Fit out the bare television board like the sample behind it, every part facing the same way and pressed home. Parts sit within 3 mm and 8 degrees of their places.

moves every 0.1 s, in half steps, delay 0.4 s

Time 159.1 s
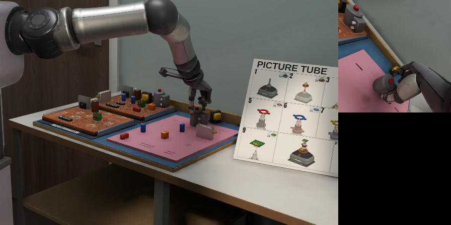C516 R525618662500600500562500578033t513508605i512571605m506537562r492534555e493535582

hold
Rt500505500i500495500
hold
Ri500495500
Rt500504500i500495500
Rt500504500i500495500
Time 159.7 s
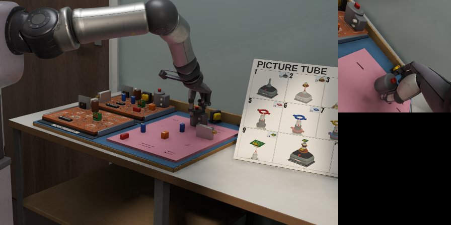C516 R525620662500600500562500578033t513508605i512571605m506537562r492534555e493536583

Rt500504500i500495500
Rt500500499i501499500
Rt501514497i502485497m500500499r500500499
Rt502529492i504472491m500500497r500500498
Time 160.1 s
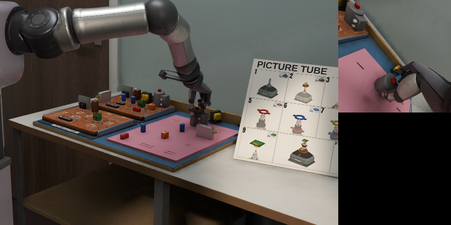C516 R525620662500600500562500578026t513513605i512565605m506537562r492534555e493536583

Rt504538486i506464484r500500497
R498496501m500500497
R500492500t504539484i507463483m500500497r500500498
R498482501i507463483r500500498
R497470499m500500497r500500498
R482460501
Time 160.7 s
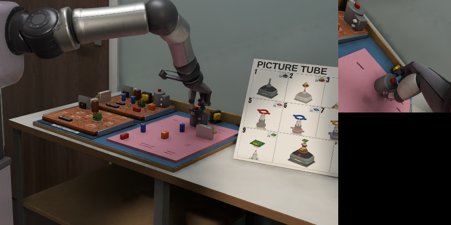C516 R525620662500600500562500578021t513516604i512561605m506537560r492534554e493536583

R456452500m500500497r500500498
R420454503
R386464504e500504472
R362476507m500501498r500501498e500500488
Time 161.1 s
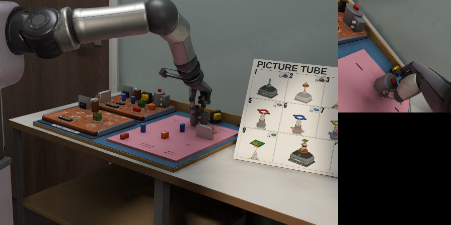C516 R525617663500600500562500578020t513516604i512561605m506537557r492534551e493535582

R353484507
R351490507500498500500
R351498507
R351506507r500501499
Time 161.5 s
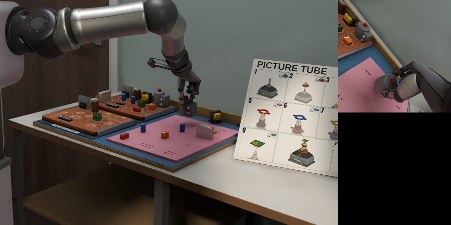C516 R513610663500600500562500578020t513516604i512561605m506537554r492534549e493534576

R353512507e483472589
R375518504
R410522502
R447520501
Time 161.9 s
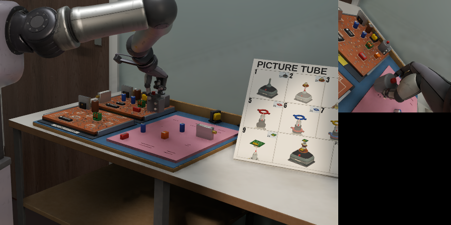C516 R487609664500600500562500578021t513516604i512561605m506538553r492535548e492531581

R475514501
R491506501
hold
hold
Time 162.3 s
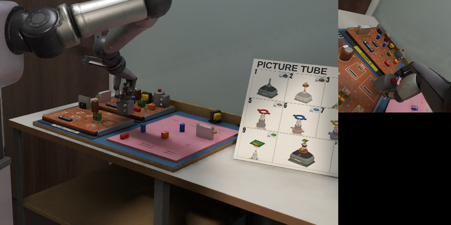C516 R464612665500600500562500579021t513516604i512561605m506538553r492535547e489527596

hold
R497502499500496500500
R497504499500492500500
R497508499500492500500
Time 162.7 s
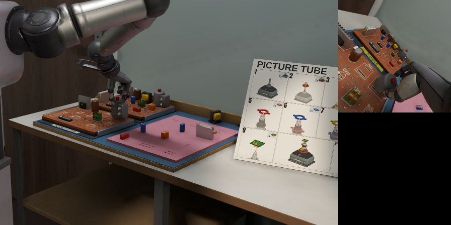C516 R461614666500600500562500579021t513516604i512561605m506538553r492535547e488527600

R497508499
R497508499
R497506499
R497504499
hold
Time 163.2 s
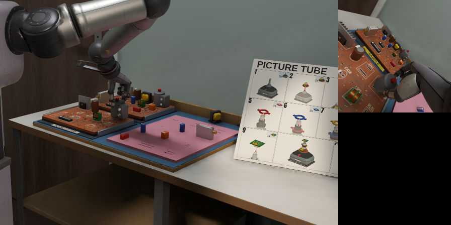C516 R461615666500600500559500581021t513516604i512561605m506538553r492535547e488528600

hold
R497500499t504539483i507462482r500501500
R497506499t504540482i507461481
R497512499
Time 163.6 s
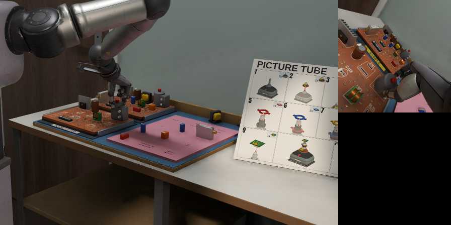C516 R461617666500600500559500581021t513516604i512561605m506538553r492535547e488528600

R497516499
R499520498
R500524500
R500526500
R502528499
hold
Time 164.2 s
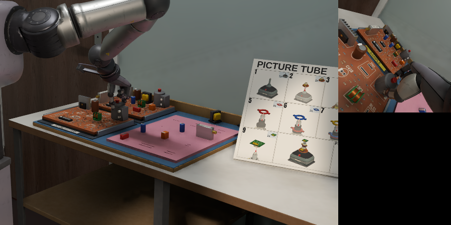C516 R461617666500600500559500581020t513517604i512562605m506538553r492536547e488529601

R502528499
R502530499
R501530497
hold
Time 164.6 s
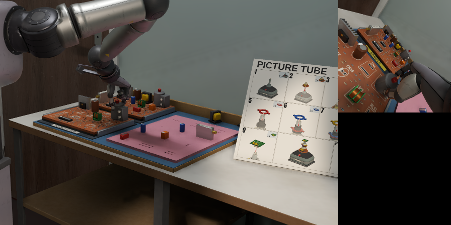C516 R461618666500600501559499581020t513518604i512562605m506538553r492536547e488529601

hold
R501516497t503531489i506468488
R501504497t501511498i502488498
R501500497t500499500i500501500
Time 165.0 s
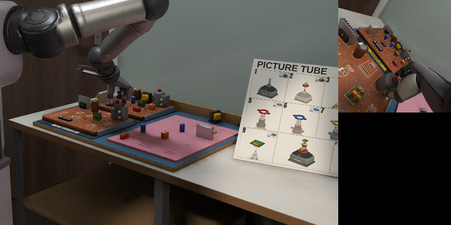C516 R461618666500600501558499581020t513517604i512562605m506538553r492536547e488529602

R503494498t500498500i500502500
R518468492499506498500t500497500i500503500
R539444484499514498500t500497500i500503500
R580444467500526500500t499491500i500506500m500499504r500499504e521502402
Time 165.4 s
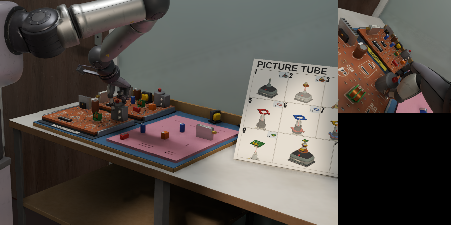C516 R461618665500600501559500581021t513517604i512563605m506538553r492536547e488529601

R618464452498538501500t500494500i501504500m500498506r500497505e527532377
R640488443498544501500m500499507r500498506e524562375
R648504440497548499500m500500505r500499505
R647518442497548499500t500501500m500500504e508614395
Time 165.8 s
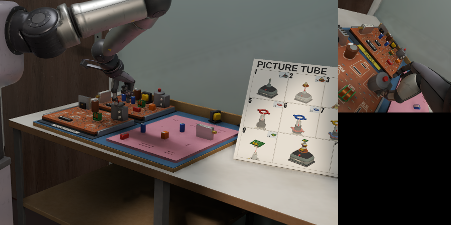C516 R466612664500600500563500578027t513513604i512567605m506538553r492536547e489527596

R640530443497546499500r500500502
R618546449497538499500
R590552459499530498500r500500501
R551542477
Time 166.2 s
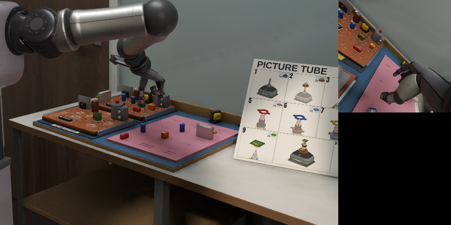C516 R491610654499600499581501558033t513508604i513570605m506536560r492534554e493536574

R524526490
R506512499499502498500
R500504500
hold
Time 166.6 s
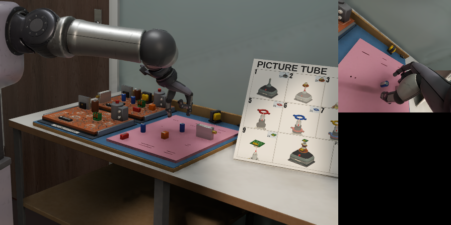C516 R511618645498600499592502538032t513509604i513570605m506536562r492534555e492552563

hold
R497506502502500499500t500505500i500495500
R496514505
R496522505502500499500t500505500i500495500
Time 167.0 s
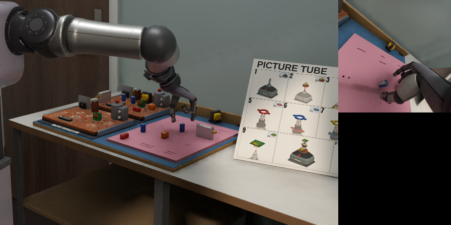C516 R513620644499600498593502537032t513509604i513570605m506536562r492534555e492550564

R496524505502500499500t499500500i500499500
R498520504t500510499i501490499m500500499r500500499
R498514501t500502500i500498500m500500501r500499500
Rt501512498i501489498m500501500r500500499
Rt500498501i500503501r500500501
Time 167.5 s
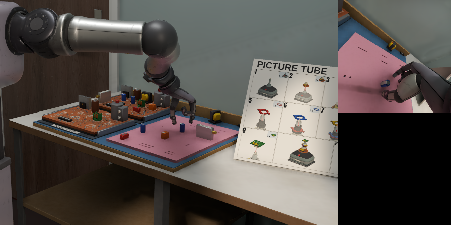C516 R512622645499600499593501537025t513513604i513565605m506536562r492534555e493546567

R498500501
Rt499495501m500500501
hold
Rt500505500i500495500
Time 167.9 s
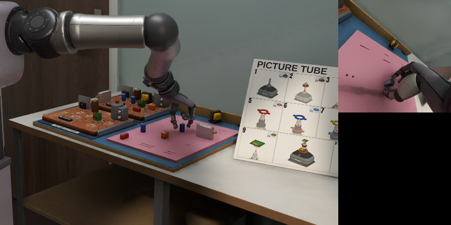C516 R512626645499600500593501537017t513519604i513560605m506536562r492533555e493544570

Rt500506500
Ri500494500
Rt500505500i500494500
Rt500504500i500494500
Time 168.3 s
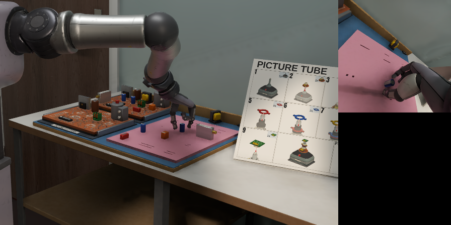C516 R512626645499600500593501537021t513517605i513563606m506537563r492534556e493543571

Rt500504500i500494500
Rt500505500i500494500
Rt500505500i501494500
Rt500504499i501495499m500500499r500500499
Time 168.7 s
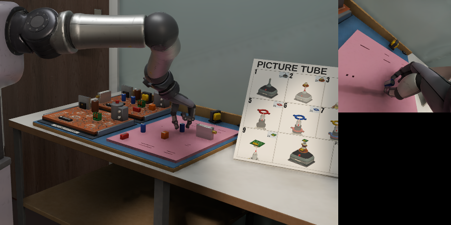C516 R512626645499600500593501537012t513522605i513557606m506537563r492534556e493543571

Rt501510497i502489496m500500498r500500498
Rt502516494i503483493m500500497r500500497
Rt502517493i503483492
Rt502519493i503482492m500500497r500500498
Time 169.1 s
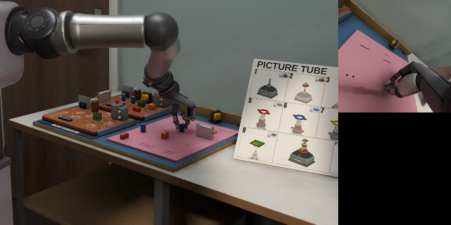C516 R512626645499600500593501537006t513526605i513551606m506537563r492534556e493543571

R497492499r500500498
R497486499t502518494m500500497r500500498
R498476501t504517494i494484493r500500498
R497468502t502506498i495497499m500500497r500500498
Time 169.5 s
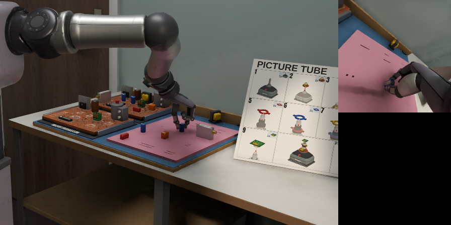C516 R512626645499600500593501537004t513527604i515550606m506537560r492534553e493543571

R489444504t503505498i496497499r500500498
R482436506t502495504i495505504m500500506r500500505e494552462
R484454505e494534478
Rt504498503i498501501e498510492
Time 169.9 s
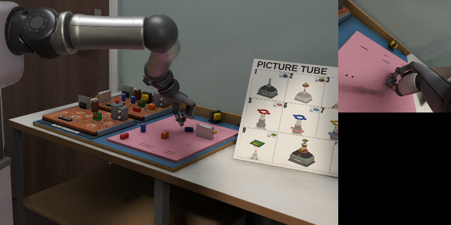C516 R512624645499600500593501537000t512539601i520538601m506537557r492534551e493545569

Rt504501500i500497499
Rt502508498i501491497m500500499r500500499
Rt502505499i500497499m500500497r500500498
hold
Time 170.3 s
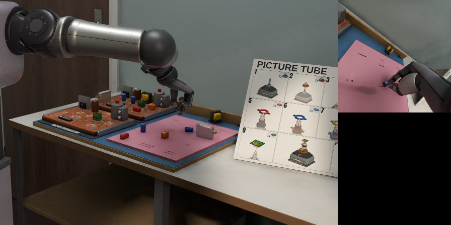C516 R510615646499600500593500537000t509535604i515543606m506536560r492534554e492552563

hold
Rt502504499i500499500m499500500
Rm500500501
Ri501498499m500500501
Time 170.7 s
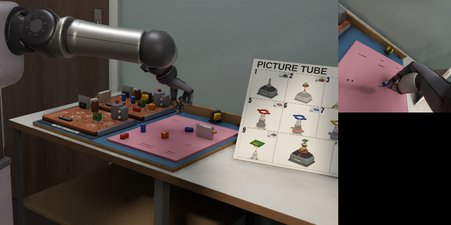C516 R510614646499600500593501537000t510534605i514541605m506537561r492534554e492553563

Rt502505498i501496498
R498498501m500500499r500500499
R498490501499498498500t502500499i500501500r500501500
R500482500496492498500t502491500i499509501m500500501r500500501
R503476501491480496500t502485500i499516500m500500503r500500503
R505474501484468493500t501486500
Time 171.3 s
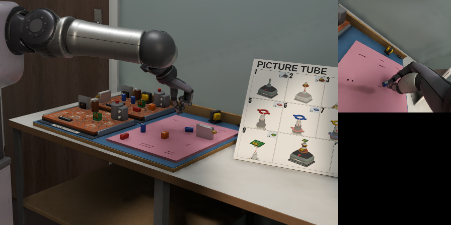C516 R510614646499600500593501537000t511535604i515543605m505537560r492534553e492553563

R509480499478454487500t500491500i499510500
R512486500475442482500i499504500
R512496497475434478500
R512502497475430473500t500500501i499500500
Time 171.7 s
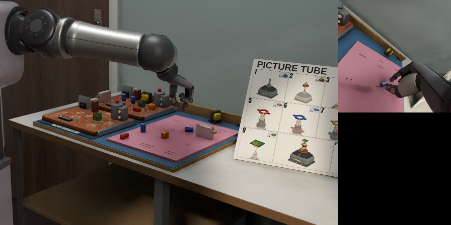C516 R511611646501600497590500544007t513525604i514553605m505537561r492534555e491555562

R511512496477428469500t500501500
R512522497481428467500t500501500i500499500
R511542496486434469500
R509556495490442471500
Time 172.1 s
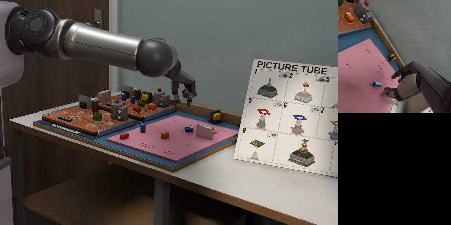C516 R513609645516598485568500573016t512519604i513559605m505537562r492534556e491558560

R507558496494460478500e495502487
R502548499497478488500e502490499
R498530501500490496500
R498514501
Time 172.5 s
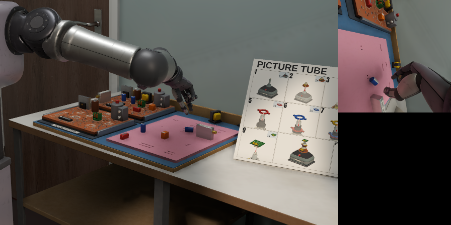C516 R516613645538591485536500593015t512520604i513559605m505537562r492534556e488562555

hold
hold
hold
R498506501
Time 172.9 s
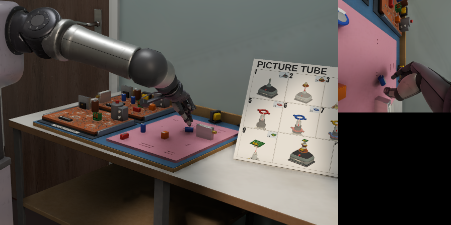C516 R517622644549587491517500598015t512520604i513559605m505537562r492534556e488562554

R498514501498498501500
R499522503
R499524503
R500520500500498500500
R499514498
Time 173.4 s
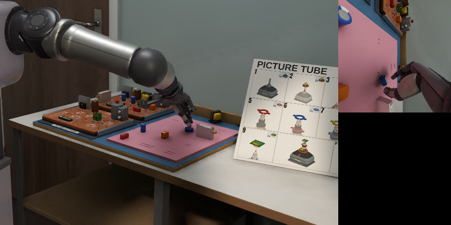C516 R518623644549587492517500599015t512520604i513559605m505537562r492534556e488562554

R497508499
hold
hold
hold
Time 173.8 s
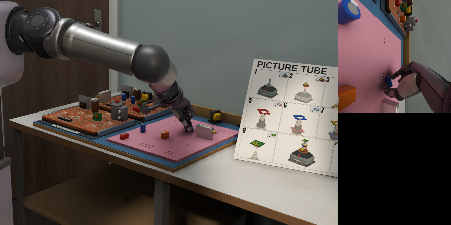C516 R518627645549587492516500599015t512520604i513559605m505537562r492534556e489560556

hold
Rt500504500i500496500
Ri500495500
Rt500504500i500495500
Rt500504500i500494500
Rt500504500i501494500
Rt500504500i501494500
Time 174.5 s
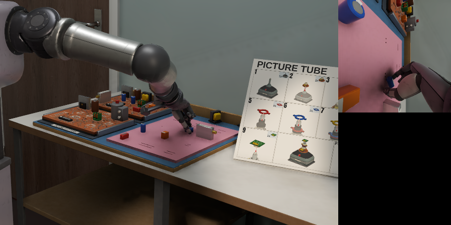C516 R518628644549587492516500599015t512520604i513558605m505537562r492534556e489560556

Rt500502500i501496499
R500500500t500505498i501492497m500500499r500500499
Rt501512496i502486495m500500497r500500497
Rt502514495i503485494
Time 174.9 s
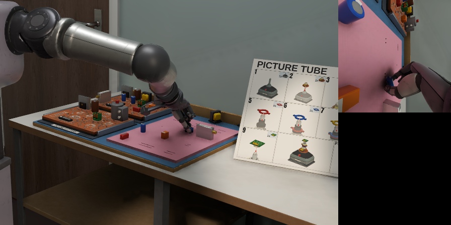C516 R518628644549587492516500599007t513526604i513553606m505537562r492534556e489560556

R498498501t501509497i501491497m500500497
R498492501t501507498i501493498m500500497r500500498
R497484502500502500500r500500498
R494480506500514500500m500500497r500500498
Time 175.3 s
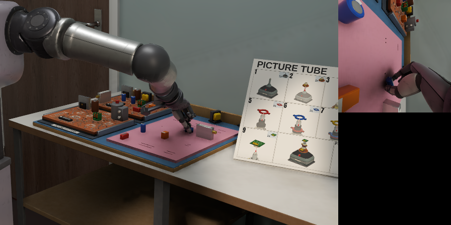C516 R518628644549587492516500599005t513526604i513550605m506537561r492534555e489560556

R489478509500528500500r500500498
R490482511499532498500m500500497r500500498
R492488510499532498500e525414571
R492492510499534498500t501509498i502491497m500500498r500501498
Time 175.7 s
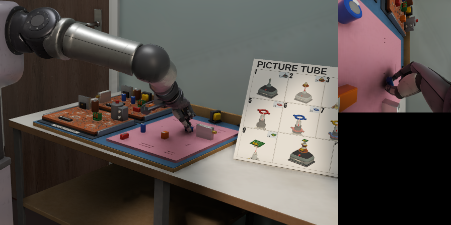C516 R518627645549587492516500599005t513526604i513550605m506537558r492534552e489560556

R488494512500540500500t501511497i502489496m500501498
R484496516500554500500t501507498i501492498
R482498520500568500500r500501499
R479500524500576500500i501493498
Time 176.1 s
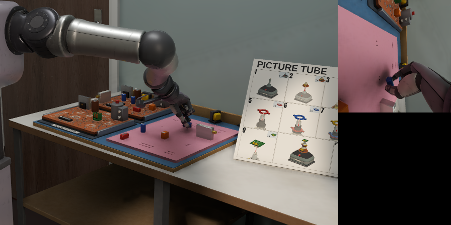C516 R516624646547587483533501594005t513526604i513550605m506537555r492534549e492551564

R475502524500580500500
R476504523500582500500
R477508520500580500500
R481514518500572500500t501508498i501492497
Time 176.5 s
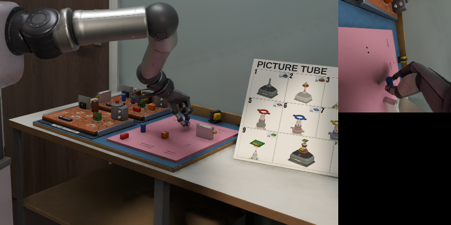C516 R514624647540586469561501579005t513526604i513550606m506538553r492535548e493537584

R483520515500560500500t501510497i501490496
R487518510500540500500t501512497i501489496
R492514502500520500500t502513496i502487496
Rt502512496i502489496
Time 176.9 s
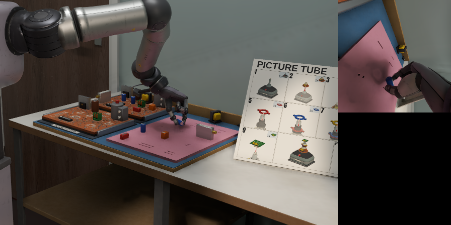C516 R510625651520586454592501540006t513526604i514550606m506538553r492536547e488536605

R497502499t501507498i501493498
Rt501508497i502491497
Rt501510497i502489496
Rt501512496i502487495
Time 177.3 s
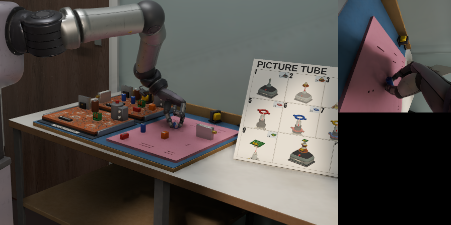C516 R507628653505586450599501512005t513527604i513550605m506538553r492536547e485540614

R498498501500500500500t501514496i502486495
hold
hold
hold
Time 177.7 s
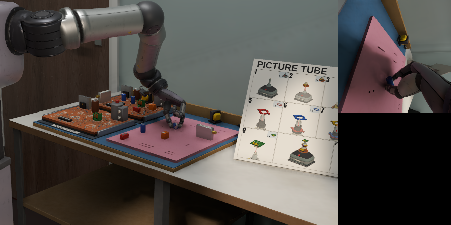C516 R507628653505586450599500511005t513527604i513550605m506538553r492536547e484541614

Rt501511497i502488496
Rt500505499i501495499
Rt500499500i500501500
Rt500498500i500502500
R499500498t500497500i499503500
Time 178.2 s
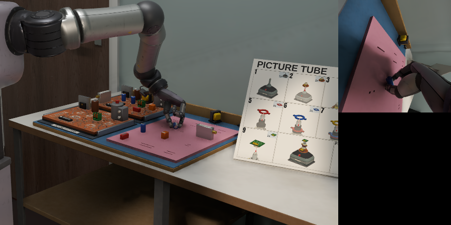C516 R507628653505586450599500511005t513527604i513550605m506538553r492536547e484541614

Rt500496500i499504500
Rt500495500i500507500m500498503r500499503
Rt500494500i500508500m500499503r500498505
Rt500495500m500499506r500498505
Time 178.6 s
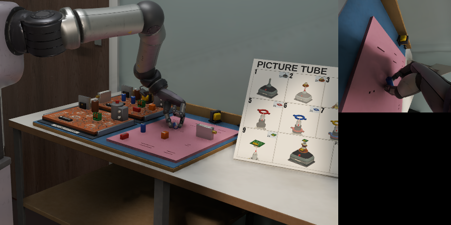C516 R507628653505586450599500511008t513525604i513552606m506538553r492536547e484540614

Rt500497500i500505500m500500505r500499505
Rt500499500m500500505
R499498498t500502500m499500504r500500503
R499494498503500501500t501508499i501494499m500500502r500500501
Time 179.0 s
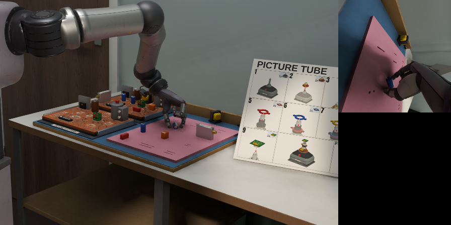C516 R507628653505586450599500511015t513520604i513558605m506537555r492534551e484541614

R500480496517500502500t501509499i501491499m500500498r500500498
R500462493537500504500t501509498i501490498
R500458488555502507500t499496501i499502501m500500501r500500501
R500466484567502507500t499494501m500500502
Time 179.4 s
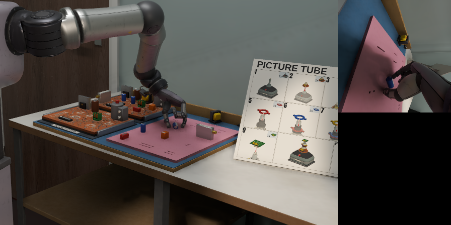C516 R507628653505586450599500511017t513519604i513561605m505536561r492534555e484541614

R497478483574502507500
R496486486577502508500m500500501
R496492486577502508500
R497496488576502506500
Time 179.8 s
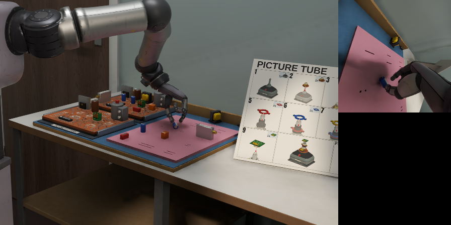C516 R508623653503596472599500511009t513525604i513555605m506536560r492534554e489537603

R497500488576502506500
R499502487573502506500e462588376
R501506486570504505500e456574398
R502508487565504504500e452570419
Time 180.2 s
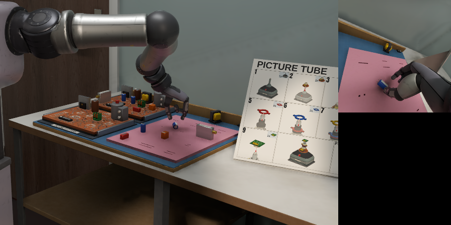C516 R508621651498598519600500510014t513520604i513558606m506536562r492534556e494543576

R499510491556502504500
R499512494546500503500
R498514497533500501500
R496512498522500501500
